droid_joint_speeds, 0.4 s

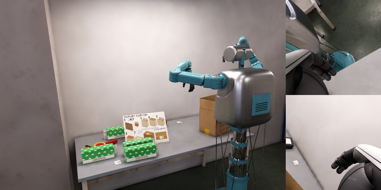R joints 103 45 -36 104 85 -115 34, 399 -244 1497, 8 3 -100, 94 34 9, 78, tips 15 0 124, 21 93 125, 4 93 125. L joints 105 52 -82 110 117 -108 -105, 373 256 1283, 40 9 -91, 89 19 41, 67, tips 15 -6 125, 21 -87 125, 4 -88 126. Torso joints 479. Base. Camera -1097 1240 1607, 92 -34 -21, -36 -93 -5

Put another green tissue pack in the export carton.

[0.00, 0.01, 0.00, 0.00, 0.00, 0.00, -0.01, 0.19, 0.000, 0.000, 0.000, 0.000, 0.000, 0.000, 0.000, 0.000, 0.000, 0.00, -0.01, 0.00, 0.00, 0.00, 0.00, 0.01, 0.31, 0.000, 0.000, 0.000, 0.000, 0.000, 0.000, 0.000, 0.000, 0.000, 0.000, 0.000, 0.306, 0.000]
